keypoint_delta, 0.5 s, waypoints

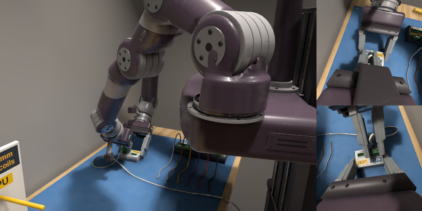R -87 474 958, -25 68 -69, -94 0 33, 74. L -108 440 948, 21 68 70, 94 5 -33, 19. Base. Camera 493, 1 29 96, 100 -2 0

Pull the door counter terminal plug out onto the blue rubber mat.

R499502498490502505510502500 L495498502489499503525503490 B500500500
